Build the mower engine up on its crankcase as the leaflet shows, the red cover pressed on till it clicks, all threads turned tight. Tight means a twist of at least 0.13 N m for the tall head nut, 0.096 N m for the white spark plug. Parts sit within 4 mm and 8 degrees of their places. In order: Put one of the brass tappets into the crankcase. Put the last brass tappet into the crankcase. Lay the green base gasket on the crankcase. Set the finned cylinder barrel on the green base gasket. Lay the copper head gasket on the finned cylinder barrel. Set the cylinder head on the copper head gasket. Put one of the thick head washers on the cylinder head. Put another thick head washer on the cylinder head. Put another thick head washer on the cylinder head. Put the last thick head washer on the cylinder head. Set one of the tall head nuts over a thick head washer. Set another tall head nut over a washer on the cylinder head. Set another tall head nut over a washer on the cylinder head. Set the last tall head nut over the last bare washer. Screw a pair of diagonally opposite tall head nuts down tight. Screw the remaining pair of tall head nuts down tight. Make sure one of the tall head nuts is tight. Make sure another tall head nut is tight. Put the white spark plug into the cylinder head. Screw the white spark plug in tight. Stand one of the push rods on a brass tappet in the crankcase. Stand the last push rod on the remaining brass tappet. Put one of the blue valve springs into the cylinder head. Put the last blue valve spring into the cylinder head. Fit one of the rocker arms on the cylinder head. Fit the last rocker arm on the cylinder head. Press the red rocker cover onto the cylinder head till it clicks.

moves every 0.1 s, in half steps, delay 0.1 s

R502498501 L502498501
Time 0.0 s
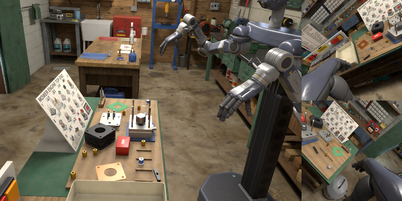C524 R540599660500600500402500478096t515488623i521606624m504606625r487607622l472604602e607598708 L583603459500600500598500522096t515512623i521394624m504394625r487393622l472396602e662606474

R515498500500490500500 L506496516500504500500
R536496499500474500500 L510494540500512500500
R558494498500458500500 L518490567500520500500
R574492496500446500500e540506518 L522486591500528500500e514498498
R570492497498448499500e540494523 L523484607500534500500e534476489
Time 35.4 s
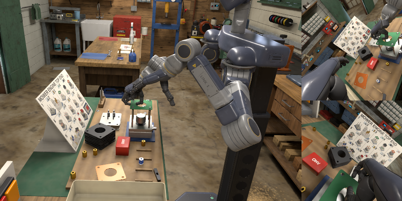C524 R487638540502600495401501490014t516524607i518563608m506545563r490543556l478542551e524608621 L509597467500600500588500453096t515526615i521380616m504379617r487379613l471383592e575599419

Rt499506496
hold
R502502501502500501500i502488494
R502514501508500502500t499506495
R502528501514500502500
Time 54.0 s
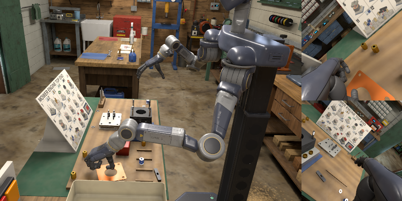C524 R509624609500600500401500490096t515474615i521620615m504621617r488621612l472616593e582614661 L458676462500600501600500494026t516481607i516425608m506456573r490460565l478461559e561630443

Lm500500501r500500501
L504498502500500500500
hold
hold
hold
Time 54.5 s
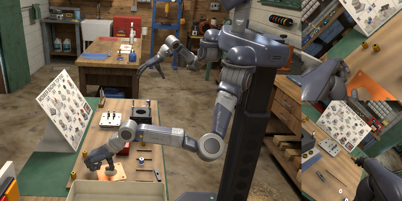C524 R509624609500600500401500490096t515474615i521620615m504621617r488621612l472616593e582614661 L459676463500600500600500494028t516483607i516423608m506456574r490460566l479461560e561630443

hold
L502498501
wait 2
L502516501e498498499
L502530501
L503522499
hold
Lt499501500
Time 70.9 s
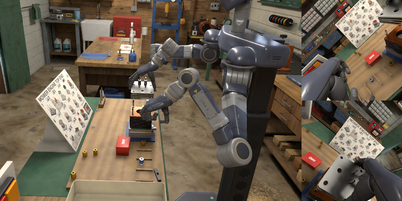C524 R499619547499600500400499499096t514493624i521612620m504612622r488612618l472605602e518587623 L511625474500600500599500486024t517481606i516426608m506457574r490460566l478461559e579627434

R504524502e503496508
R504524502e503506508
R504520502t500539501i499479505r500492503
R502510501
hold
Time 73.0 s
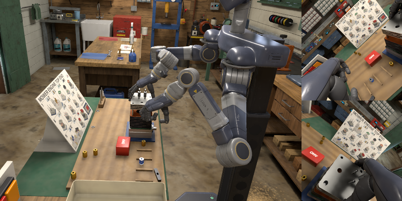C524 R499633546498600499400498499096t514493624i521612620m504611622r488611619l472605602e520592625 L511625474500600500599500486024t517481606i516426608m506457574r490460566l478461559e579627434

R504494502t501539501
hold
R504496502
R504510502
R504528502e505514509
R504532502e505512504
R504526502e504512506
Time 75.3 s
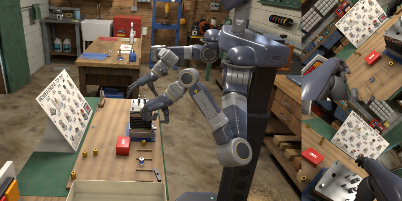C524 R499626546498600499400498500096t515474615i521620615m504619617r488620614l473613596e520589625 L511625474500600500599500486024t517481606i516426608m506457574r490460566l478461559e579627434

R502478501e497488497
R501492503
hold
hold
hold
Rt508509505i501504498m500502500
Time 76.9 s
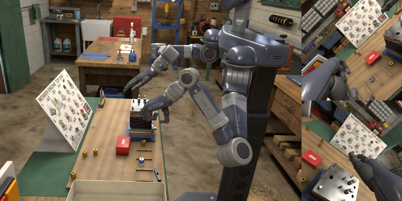C524 R499624547498600499400498500000t553590589i529627612m504572620r485587621l467591606e519588624 L511625474500600500599500486024t517481606i516426608m506457574r490460566l478461559e580627434

Rt477486509m501444439r506427443l516429461
Rt485492502i500489505r503473449l504463453
Ri500493503l506494469
Rt499498501m500500497r500500494
Rr500501495l501501496
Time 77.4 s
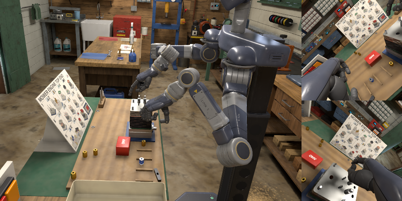C524 R499624547498600499400498500000t533579594i529611621m505540565r490537562l478537556e519588624 L511625474500600500599500486024t517481606i516426608m506457574r490460566l478461559e580627434

Rt500499500m500500499 Lt509495503i500494503m500500505r500500501
Lt534477502i500472508m498492528r500501513l501500504
Lt548457492i504448500m497452550r497477546l498495526
Lt539442476i506445487m497408532r493427548l488462544
Lt510441466i508467486m498408499r493398512l485425526
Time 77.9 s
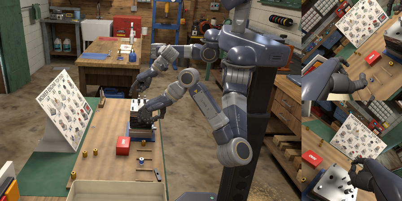C524 R499624547498600499400498500000t533578594i529610621m505540564r490538558l478537555e519588624 L511625474500600500599500486035t568439601i520373609m502407627r487433616l478453590e580627434

Lt489457473i507487491m502445480r496428488l483426497
Lt488478485i505495495m502482487l489458482
Lt492494498i503501501m502503502r500497497
Lt495506509i502508507m501542519r501518510l500504503
Lt490514517i502521517m501591501r505571512l505541517
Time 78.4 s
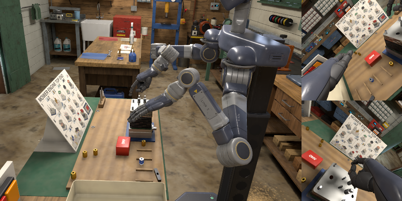C524 R499624547498600499400498500000t533578594i529610621m505540564r490538558l478537555e519588624 L511625474500600500599500486019t557399578i528363603m504368618r483367608l461380589e580627434

Lt482519517i502523516m501594455r507596475l514577498
Lt477516511m500555439r505571443l516571464
Lt486509503i500508504r503525448l520532452
Lt494504500i499506503l506505473
Lt499503501m500500496l500500491
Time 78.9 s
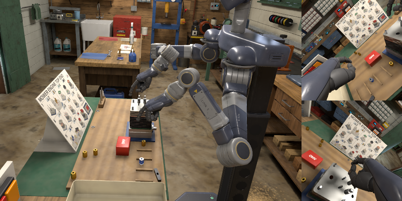C524 R499624547498600499400498500000t533578594i529610621m505540564r490538558l478537555e519588624 L511625474500600500599500486000t533420594i529388620m505460565r491462560l479463558e580627434

R501498503500498500500 L500500500t500503501r500500498l500500496
R483492508500492500500 L486502496500492500500t500502500l500500498
R460488515498484499500 L470506489500482500500l500500498
R429504525499472497500 L449530481500472500500
R407526535501462498500e534520555 L431556473500464500500
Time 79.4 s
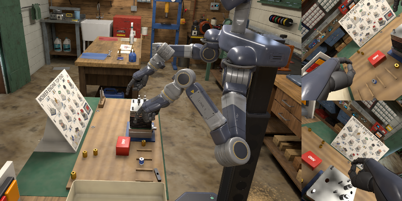C524 R490624549500600499401499487000t533578594i529610621m505540564r490538558l478537555e523589631 L504628471501600500600499499000t533422594i528390621m505460564r491462559l478463555e577628435

R402552537501460498500e533526548 L422568469499458502500l500499500
R408572533500464500500e529538533 L420570468499456502500
R415584532499466502500e523544517 L419572465499456502500
R418586531499466502500e515542505 L419572465497456501500
R419588529499466502500e506536492 L421572466497456501500
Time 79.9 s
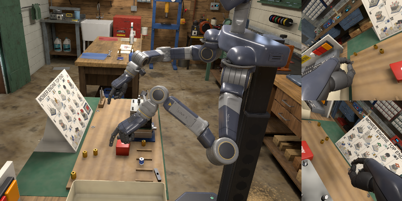C524 R462646559501600500413501451000t533578594i529610621m505540564r490538558l478537555e529598638 L479650461501600500591499542000t533422594i528390621m505460564r490462559l478462555e569632441

R419588529499466502500 L421572466499456502500
R421584528498468504500 L423568467499458502500
R427580526498470504500 L428564469498460504500e442486522
R445566519499476502500 L448554479498470504500
R469550510499486502500 L469540486499482502500
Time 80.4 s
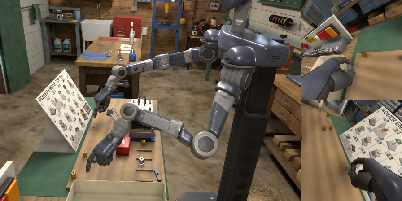C524 R444665566501600500428500430000t533578594i529610621m505540564r490538558l478537555e526606628 L462666454501600500572499569000t533422594i528390621m505460564r490462559l478462555e555629447

R489528504499494502500 L488520492
L498504499
hold
hold
R503514499502500501500 L502514501500498500500
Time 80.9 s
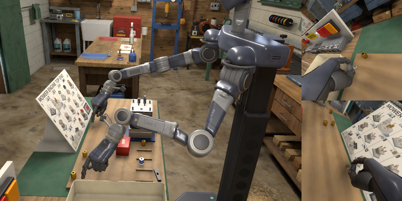C524 R442669566500600499430500428000t533578594i529610621m505540564r490538558l478537555e526608625 L460669453500600500570500571000t533422594i528390621m505460564r490462559l478462555e553629448

R503526497 L502526501
R505526498 L502526501
R504518500 L502520501499500502500
R503512499 L504514502
R503508499 L504508502
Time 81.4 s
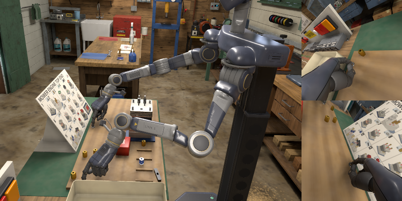C524 R442675566500600500430500428000t533578594i529610621m505540564r490538558l478537555e526611623 L460675454500600500569500572000t533422594i528390621m505460564r490462559l478462555e554631450

hold
hold
hold
R509500509 L506500505i501501500
R515500516 L513500510
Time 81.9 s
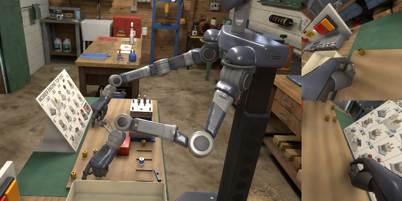C524 R443676566500600500430500428000t533578594i529611621m505540564r490538558l478537555e527612624 L460676454500600500569501572000t533422594i529389621m505460564r490462559l478462555e555632450

R519500522i499499501 L519500517
R520500524e512498523 L519500520
R520500524 L519500520i500502501
R519500522 L520500518
R512500512i500498501 L520500518i499502501
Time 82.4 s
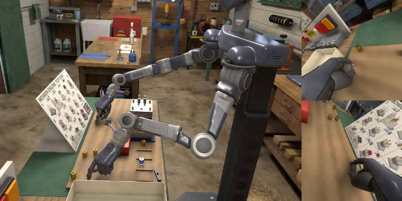C524 R448676573499600500430499428000t533578594i528611621m505540564r490538558l478537555e531612631 L465676459499600500569501572000t533422594i530389621m505460564r490462559l478462555e558635452

L518500515i499502501
L511500509
R502496501i500497501 L505498504e496496494
R504480506501506498500 L502486501
R502464514500516500500i500499500 L502470501i500502501
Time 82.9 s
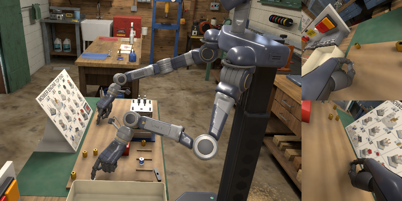C524 R448674573500600500429500430000t533578594i528609622m505540564r490538558l478537555e532612632 L467675461500600500569500572000t533422594i529391622m505460564r490462559l478462555e559635451

R501468527500538500500 L502464501i500499500
R500482538500560500500 L502470501
R500490544500570500500 L502482501
R499494546500572500500i500501500e506494511
R499496546500572500500e502500501
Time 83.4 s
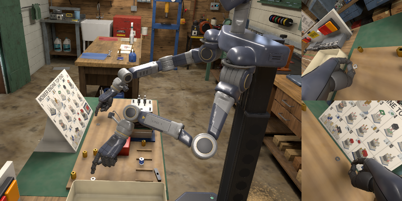C524 R448669585500600500402500482000t533578594i529610622m505540564r490538558l478537555e535609639 L467669461500600500569500572000t533422594i529390622m505460564r490462559l478462555e558634450

R499494546500572500500e497506492
R500494544500572500500e492508483
R500496539502568501500e486504478
R500500533502552501500e486504478
R503504523500534500500
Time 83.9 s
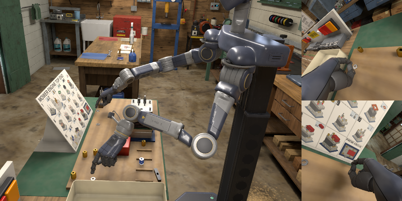C524 R447668595499600500407499537000t533578594i529610622m505540564r490538558l478537555e534611636 L467669461500600500569500572000t533422594i529390622m505460564r490462559l478462555e558634450

R503504512501518498500
hold
R503498499500500500500
hold
hold
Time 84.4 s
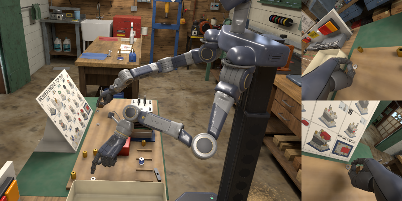C524 R447669597500600500410500544000t533578594i529610622m505540564r490538558l478537555e533611635 L467669461500600500569500572000t533422594i529390622m505460564r490462559l478462555e558634450

Lt499506508i498501500m500499501
Lt497527523i494502501m501499503r500500501
Lt490564532i490503502m501499505r500499503l500500502
Lt487574521i490503502m501498508l501499503
R502498501 Lt487552506i493503501m500498507r500498506l501499504
Lt491532495m500498505r500498504
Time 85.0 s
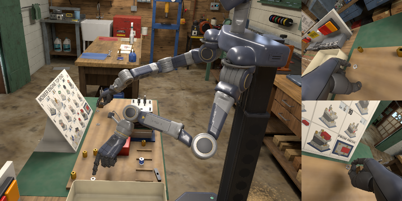C524 R447669596500600500410500544000t533578594i529610622m505540564r490538558l478537555e533611635 L467669461500600500569500572050t522491628i517393623m506458571r491462562l479462557e558634450

hold
hold
R503512499 L499492497500506500500t499502499i500501500
R503524497 L495484496500512500500t500498501i500504501
R503526497 L494488495500518500500t500492502i500507502m500500499
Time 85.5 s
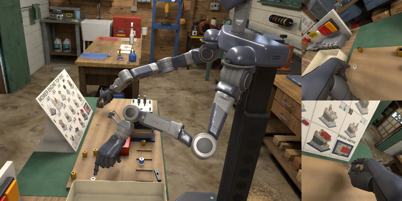C524 R447672596500600500410500544000t533578594i529610622m505540564r490538558l478537555e534613634 L466667460500600500573500569069t515511623i515396624m506457575r491460565l479461559e558633449

R502520501 L494496493500524500500t500495501i500504501m500499500
R502514501 L496500494500526500500
R504508502 L495500496502526501500t500498500i500503500e510494483
R504504502 L494502495502528501500t500495501i500507501m500500499
R504500500i500501499 L493504492500528500500t500497500i500503500m500501500
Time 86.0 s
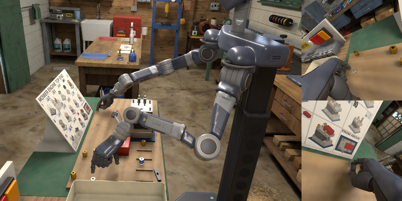C524 R447675596500600500410500544000t533578594i529610622m505540564r490538558l478537555e534615633 L464667459500600500586500551060t515504625i515403625m506456574r491460565l479461559e561632446

R511500496 L491504491499528502500t500496501i500504501
R519500491i500499500 L493504492499526502500t500490501i500510501m500500497r499500498l500499498
R526500490e507500508 L494504495500526500500t500498499i500502499m500499500r500500501l500500501
R529500489 L492504494500528500500i500499499m500500501r500500501l500500501
R527500488 L493504492502528501500t500502499i500499497
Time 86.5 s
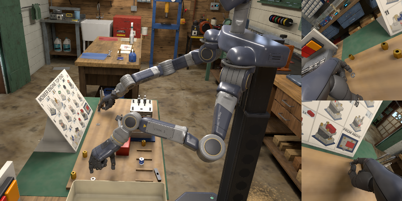C524 R451676594499600500410499544000t533578594i529611621m505540564r490538558l478537555e536615635 L461669457500600500596500527048t515497625i515411626m506456573r490460565l479461559e562630443

R525500489 L493502492502526501500t500498498i500504494
R517500492 L492502494500526500500t500495495
R508496497 L492504494500528500500t500494493i500504493
R504484502 L492504494499528502500t499496493e492482488
R501470503 L492504494499528502500t500495491i500504493
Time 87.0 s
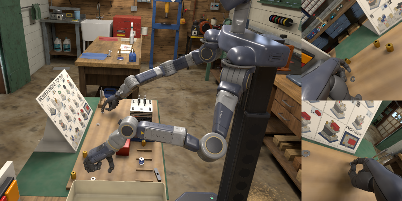C524 R456675592500600500410500544000t533578594i529610621m505540564r490538558l478537555e537616636 L458670455500600500600500500040t516492618i515416617m506457574r490460566l479461560e561626440

R502466501 L494502493500528500500t500496499i500503500m500500499
R502470501 L494502495502526501500t500491498i500508498m500500497r500500497l500500498
R502482501 L492504494502526501500t500496494i500502495m500499500r499500500l501500500
L492504494500528500500t500497498i500502498m500500499r500500499l500500499
L494502495500528500500t500504497i500498496m500500502r500500502l500500501
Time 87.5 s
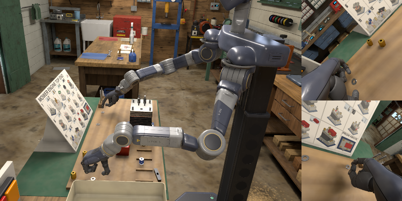C524 R456669592500600500410500544000t533578594i529610621m505540564r490538558l478537555e536614637 L456672453500600500597500474029t516483610i516423611m506456573r490460565l479461559e557623439

L495504496500528500500t501499496i501502496
L497504497500526500500i501502497m500500501r500500501
L497504497499524502500t500496497i500503499
L496506498499514502500t500495499i500505500
L497508497500504500500
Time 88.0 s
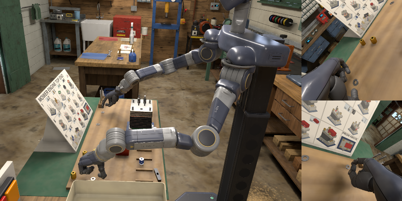C524 R456669592500600500410500544000t533578594i529610621m505540564r490538558l478537555e536614637 L454674452500600500587500451024t516480606i516426608m506456574r490460566l478461560e553620440

L499508497t501497500i501504500
hold
L504502502t500499500
Lt500499500
L502498501i500503500
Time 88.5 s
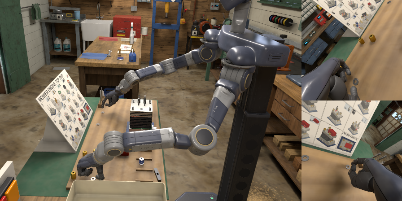C524 R456669592500600500410500544000t533578594i529610621m505540564r490538558l478537555e536614637 L453675451500600500587500451019t517477606i517430607m506456574r490460566l478461560e552621441

Lt501495499i501507498m500500497r500500498l501500498
Lt500499500i499500500m500501500r499500500l501500500
Rt499493508i498500500m500500501 Li499497501m500500501r500500501l500500501
Rt497471525i494499502m501501503r500500501 Lr500500501l500500501
Rt491443531i491497502m501501505r500500502l501501501
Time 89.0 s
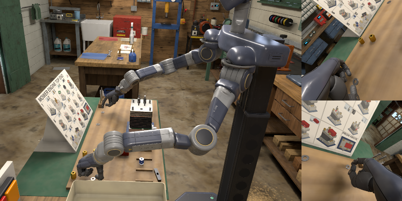C524 R456669592500600500410500544000t533574600i527610621m505540565r490538558l478537555e536614637 L453675451500600500587500451016t517475606i517431608m506457574r490460566l479461560e552620441

Rt487430520i491495502m501503508r500501505l501501503
Rt486441504i493497501m500502507
Rt490465497m500502505
Rt495483496m500501502r500500502l500500501
Rr500501502
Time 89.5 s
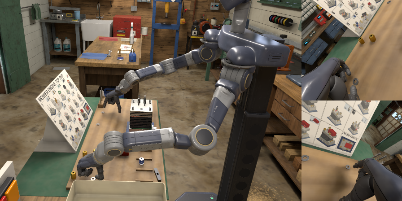C524 R456669592500600500410500544068t516492624i516606624m506543574r490539563l479538558e536614637 L453675451500600500587500451017t517475606i517431608m506456574r490460566l479461560e552620441

R502498501t500498500i500498501l501501501 L504500502
R497492501500496500500 L503514503
R494484504500492500500t500503501i500497501r500501501l500501501 L503526503t501496500i501505500
R493488506500486500500 L501520503
R494496504498482499500t499505501i499497501e501490512 L502506501t501496500i501505500
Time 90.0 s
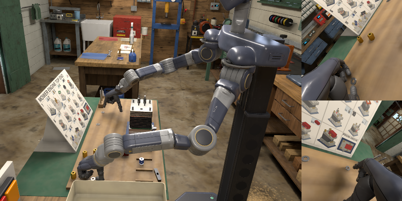C524 R454667593500600501408500540068t515490623i516602625m506544574r490540566l479539559e537613638 L453679451500600500587500451014t517474606i517433608m506456574r490460566l479461560e552622442

R492502503498480499500t500508502i500497501m500500499 Li500505500
R492502503499480502500t500505501i500498500m500500499 Lt500498500i500505500
R492502503499480502500i500497500m499500500 Lt500498500i501505500
R492504503500480500500t500503499i500499499m500500501 L502500501t500497500i501505500
R491504505500480500500i500502499 Lt500499500i500501500
